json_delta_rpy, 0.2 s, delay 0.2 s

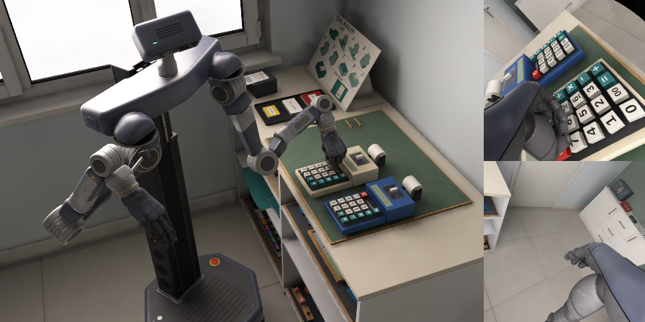R 277 -365 320, 1 0 -100, 100 1 1, 96, tips 15 -12 123, 21 106 124, 4 106 125, -13 107 122, -28 104 102. L 379 399 54, 0 0 -100, -83 56 0, 0, tips 15 -41 106, 19 -50 107, 7 -45 63, -10 -43 56, -22 -42 51. Base. Camera 1175 -1052 1406, -50 60 -62, 80 60 -7

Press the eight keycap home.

{"right": {"position": {"x": -0.8, "y": -1.2, "z": -0.1}}, "left": {"position": {"x": -0.2, "y": -0.7, "z": -12.0}, "thumb": {"thumb_x": -1.0, "thumb_y": 5.9, "thumb_z": 4.1}, "index": {"index_x": -1.8, "index_y": -5.6, "index_z": 4.8}, "middle": {"middle_x": 0.0, "middle_y": -0.5, "middle_z": -1.5}, "ring": {"ring_x": 0.1, "ring_y": -0.8, "ring_z": -1.8}, "little": {"little_x": -0.3, "little_y": -1.0, "little_z": -1.3}}}
